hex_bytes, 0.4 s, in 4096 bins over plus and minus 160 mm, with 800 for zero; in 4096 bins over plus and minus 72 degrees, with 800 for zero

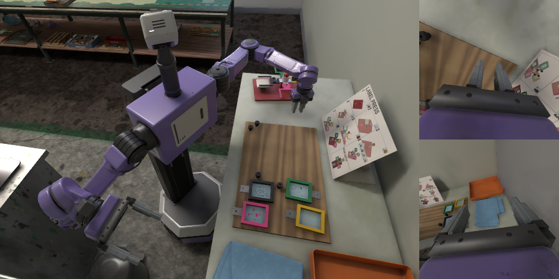R -176 554 171, 88 36 -31, -33 -3 -95, 94. L 404 858 885, 0 100 0, 100 0 5, 27. Base. Camera 986, -4 77 63, 100 5 0

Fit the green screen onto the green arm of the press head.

8008008008008008000003627A88B780080787FB69800800800
